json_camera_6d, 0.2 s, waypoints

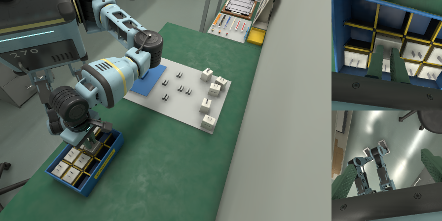R -697 -75 535, -5 59 81, -98 12 -15, 110. L -251 108 651, -6 60 80, -43 71 -56, 13. Base. Camera 682, 5 -59 -81
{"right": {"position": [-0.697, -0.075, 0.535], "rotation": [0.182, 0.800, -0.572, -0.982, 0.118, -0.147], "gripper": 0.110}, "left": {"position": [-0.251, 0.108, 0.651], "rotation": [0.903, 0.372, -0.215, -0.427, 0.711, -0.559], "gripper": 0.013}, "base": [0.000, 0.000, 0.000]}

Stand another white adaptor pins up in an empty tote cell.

{"right": {"position": [-0.697, -0.075, 0.535], "rotation": [0.191, 0.799, -0.570, -0.980, 0.124, -0.155], "gripper": 0.110}, "left": {"position": [-0.251, 0.115, 0.660], "rotation": [0.903, 0.372, -0.215, -0.426, 0.710, -0.561], "gripper": 0.000}, "base": [0.000, 0.000, 0.000]}
